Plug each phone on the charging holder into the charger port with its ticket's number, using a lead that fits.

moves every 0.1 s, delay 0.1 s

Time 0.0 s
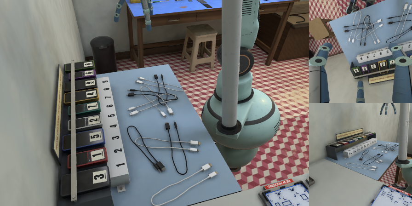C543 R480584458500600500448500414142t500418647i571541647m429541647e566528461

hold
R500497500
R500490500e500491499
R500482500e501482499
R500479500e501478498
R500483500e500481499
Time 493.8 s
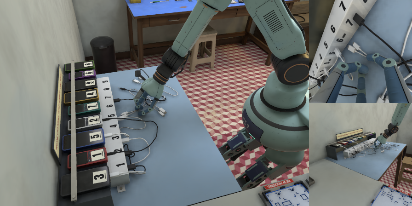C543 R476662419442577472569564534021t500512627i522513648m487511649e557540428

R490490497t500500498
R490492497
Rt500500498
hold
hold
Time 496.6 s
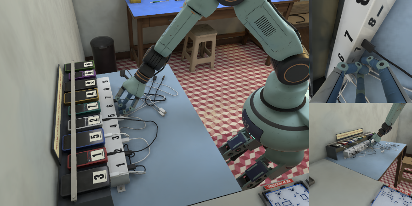C543 R458661420442576470576564516010t500513625i509505647m487508647e550547429

R500500500500501500500
Rt500500502
hold
R500500499t500500498
R497501497501501501500t500500499
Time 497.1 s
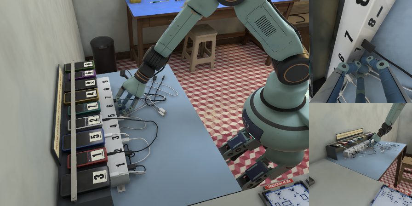C543 R458661420442576470576564515009t500512627i509505647m487508647e550547429

R495502494503502501500t500500499
R496504495t500500498
R499504498
R500503501
R500502501
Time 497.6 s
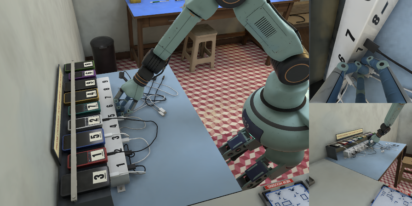C543 R457663418441576473575564515009t500512624i509505647m487508647e549548428

R501501501
R503501501
R505501502t500500501
R506500503m500502500
R507500504t500500501m500504500
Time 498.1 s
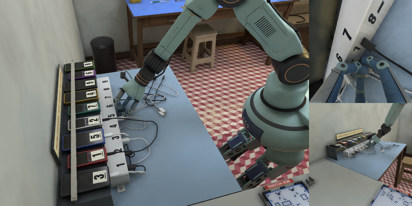C543 R458663419441576473575564515009t500512624i509505647m487506646e549548428

R508500505t500500502m500505501
R509500505m499506501
R509500505t500500502m499506502
R510501505m499506502
R510501506t500500498m499505502
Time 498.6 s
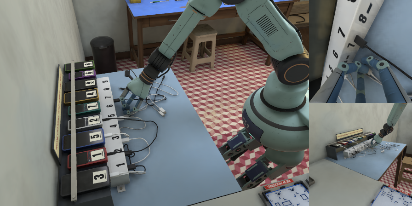C543 R463663421441576473575564515009t500512627i509505647m487508647e551546429

R511501506t500500499
R510501505t500500499
R507501504t500500498m500505500
R504501503
Rm501504499
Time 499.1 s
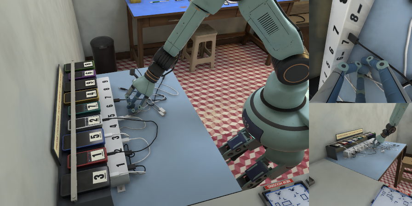C543 R467663424440576473575564515010t500512625i509505647m486508647e553544430

R501501500m502503499
hold
R500501500m502502500
Rt500500501m501501502
R500499500m501500501
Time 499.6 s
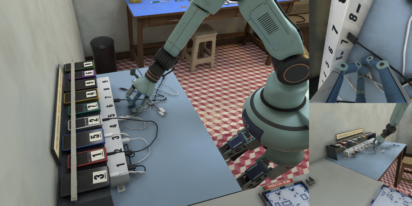C543 R468663424441576473575564515009t500512624i509505647m488508646e553544430

R500497500t500500502m500499502
R499495500m498500501
R498494500t500500502
R495495497500497501500t500500502m499500499
R492497493501491501500t500500501
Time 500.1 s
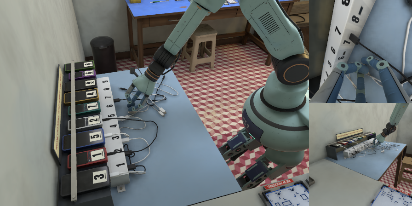C543 R467661424441576473575564516009t500512627i509505647m487508648e554543430

R491499490502487501500t500500498
R491500489501486502500t500499499
R490500489501486502500t500500499
R490499490501486501500t500500498
R490499490502486501500t500501498
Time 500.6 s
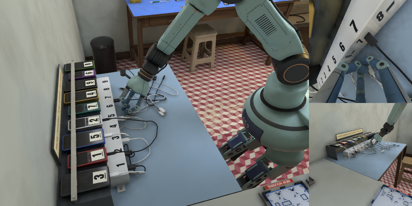C543 R462660418446575462567565535009t500512626i509505647m487508647e551546431

R490499490502487502500
R493499492501490502500
R497500496
hold
Rt500500501
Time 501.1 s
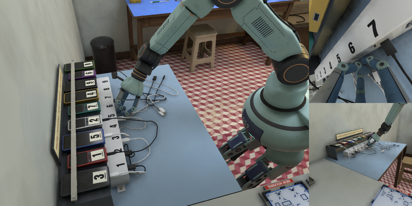C543 R459660414452575455559566547010t500513624i509505647m487508647e548549431

hold
Rt500500501
Rt500499501
R500500498503500501500t500499502
R501501494508501502500
R500502491508502502500
R498503492504501501500t500501498
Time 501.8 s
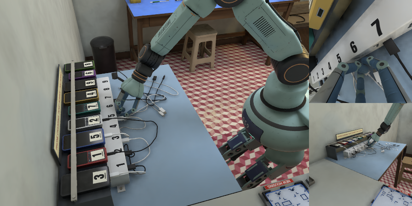C543 R459661413450577461558564551009t500512627i509505647m487508647e549548429

R497504495t500500498
R499504498
R500504499t500500498i501498500
Ri502498501
R500501501i502497501
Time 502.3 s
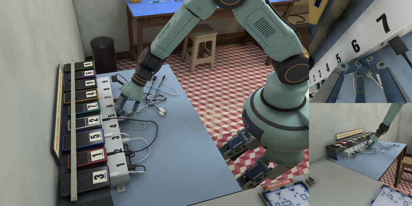C543 R459662411449578463558563551008t500512624i508505646m487507646e548549428

R501501502i503497502m499502501
R503501503
R505500504t500500501i504498502m499504502
R507500505i502500500m498506502
R508501505t500500502i499502499m498508503
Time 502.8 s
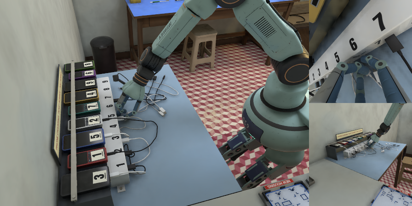C543 R460662412449578462558563551010t500512624i511502648m487506647e549548428

R510501505i498502498m498509502
R511501506t500500502i498502499m498511502
R513501506m497512502
R513502506t500500502
R513502506t500500501m496510502
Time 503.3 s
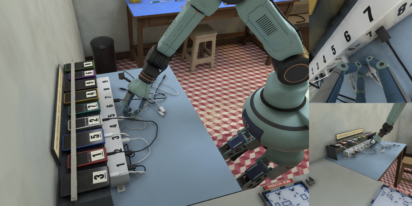C543 R466662415449577462558563551009t500512627i509505647m488508646e551546429

R513502506t500500499m495509502
R512502505t500499499m494509502
R511502504m494508503
R508502503t500500499m493507504
R506502501t500501498m494505503
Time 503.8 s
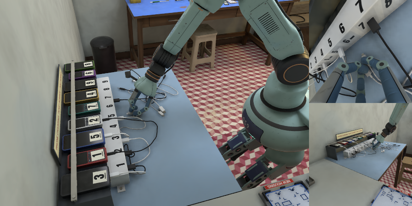C543 R472662418449577462558563551009t500512626i509505647m487508646e553544431

R504502500m495505503
hold
Rm497506503
R500501500m498507503
Rt500499503m502504502
R500500500t500475520i511506500m494505500
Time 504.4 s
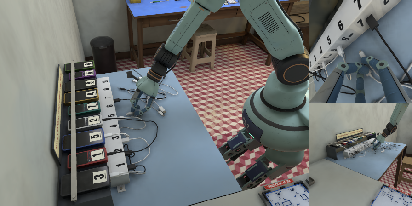C543 R473662418449577462558563551009t500513624i509505647m486507647e554543431

R500497500t500455521i521512500m482513499
R499494500502500497500t500459515i521512500m476515498
R499491499504501493500t500474505m478514498
R499492499506503489500m484511498
R501494499508503487500m499501501
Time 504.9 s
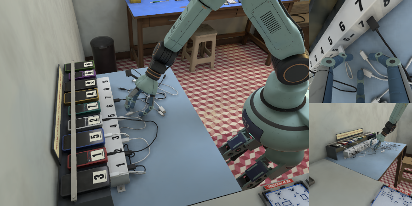C543 R473660418453581465562559553052t500469646i529516647m467519646e556541430

R503496500509503486500t500498500m505496502
R504497500509504485500m507495502
R504498500509504485500t500499500m505496501
R505499500509504485500
R505499501510503484500
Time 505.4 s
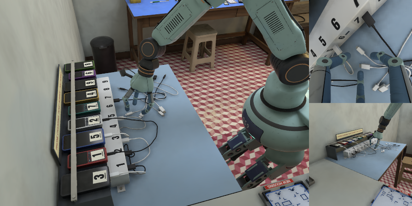C543 R475658418474595482577532556057t500464647i531518647m467519647e556541425

R504498501510503484500
R504499502509504485500
R504499501509504485500
R504500501507503489500
R502500500503501495500
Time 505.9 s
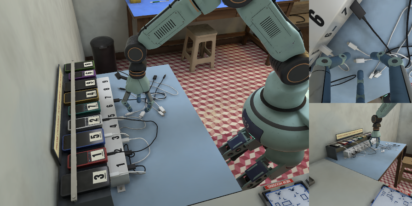C543 R478658420501600500585499553056t500464647i531518647m469518647e550547422

hold
R500500500
hold
hold
R500498500500498500500
R503491501500490502500
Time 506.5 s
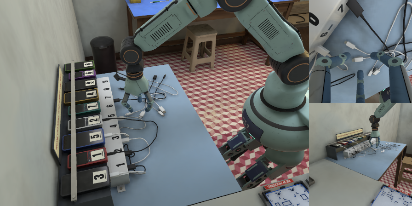C543 R479658420505600503585494552056t500464647i531518647m469518647e549548421

R505485501500480503500
R507490501501472502500
R507501501501468501500
R506514501500470498500
R505521501500475497500
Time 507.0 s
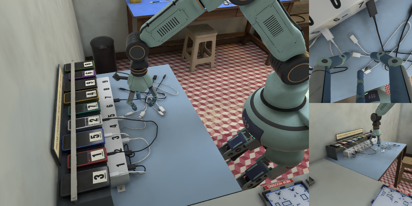C543 R482654421501600505559495581056t500464647i531518647m469518647e553544421

R503516501501486498500
hold
hold
hold
Ri493496500m507496500
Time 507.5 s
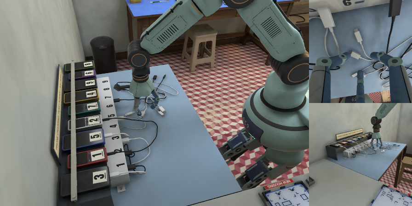C543 R483660421502600506538493592056t500464647i531518647m469518647e551546420

Ri495498502m505498502
Ri495498502m505498502
Ri495497501m505498501
Ri495497501m506497500
Ri494496500m507496500
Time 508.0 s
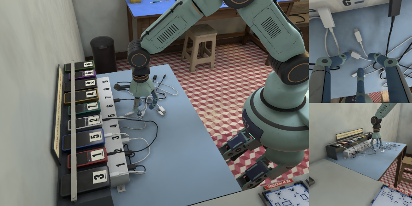C543 R483660421502600506539493592046t500464647i524514648m475515649e551546420

Ri494496500m507496500
Ri493496499m507496499
Ri492496498m508495498
Ri493496498
hold
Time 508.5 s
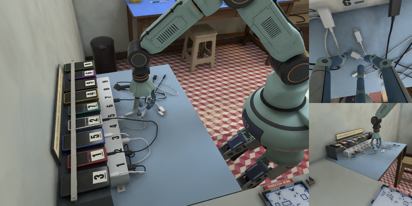C543 R483660421502600506539493592031t500464647i515509648m486509648e551546420

hold
R500505500498499500500
R500508500496499501500
R501509501
R500508501
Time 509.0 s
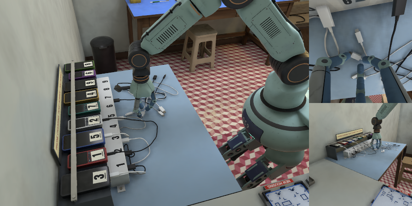C543 R483662421502600503538497592026t500464647i512507647m488507647e551546421

R500506500
R500505499
Rt500501500
R500502500
Rt500501500
Rt500501500
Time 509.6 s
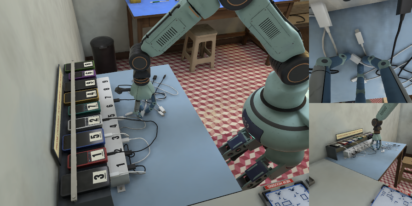C543 R483664421501600502538497592026t500465646i512507647m488507647e550547421

Ri494496499m506496499
hold
Rm506497499
Ri493496498m505497498
Ri492496496m508496496
Ri490495495m510495494
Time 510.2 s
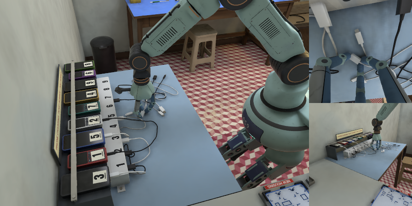C543 R483664421501600502538497593021t500464646i508504647m491504647e550547421

Ri489495494m511495494
Rt500502500m511496494
Rt500503500i489496494
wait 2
R500499501496500502500t500507499i492496496m508496496
R501496502491500504500t500514496i484491490m516492490
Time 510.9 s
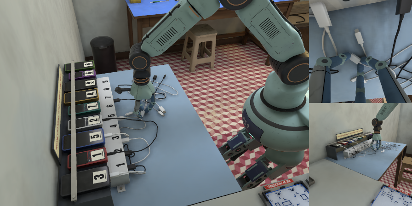C543 R483664421501600502538497592020t500464647i508504647m492504647e550547421

R502495504487500505500t500519493i477488484m523488484
R502494505485500507500t500516494i476489484m523489484
R501494504483500508500m523490485
R502496504483500507500
R501497504483500507500
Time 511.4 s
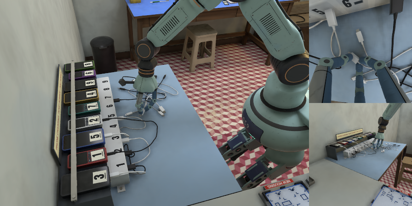C543 R483662422491597478537524590013t500470646i507500646m493500646e554543428

R501498504483500507500
R501499504483500507500
R501499503483500508500
R501499503484500507500
R501499502487500505500
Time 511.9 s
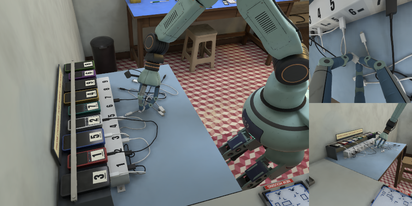C543 R484660423480584449531555577013t500470646i507500646m493500646e553545436

R500500501493500503500
hold
hold
hold
Rt500507501
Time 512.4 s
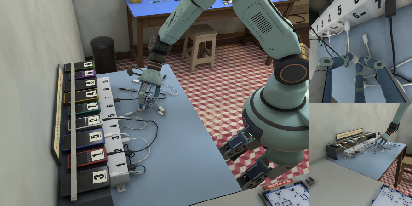C543 R484660423476576439528565570013t500470646i507500646m493500646e551547440

Rt500506502i485494491m517493489
Rm517494490
Ri485497492
Rt500504500i484497491m518497490
hold
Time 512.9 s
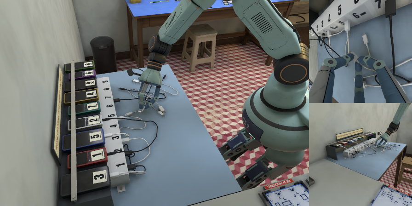C543 R484660423476576439528565570012t500473649i507498646m493498645e551547440

Rt500504501i486498493
hold
hold
hold
hold
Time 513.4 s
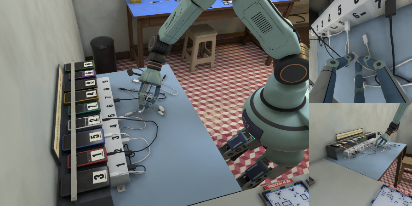C543 R484660423476576439528565570011t500474650i507499646m493498645e551547440

Rt500512498
Rt500511499
hold
Rt500505499i488496493
Rm513496492
Rt500504499i487496493
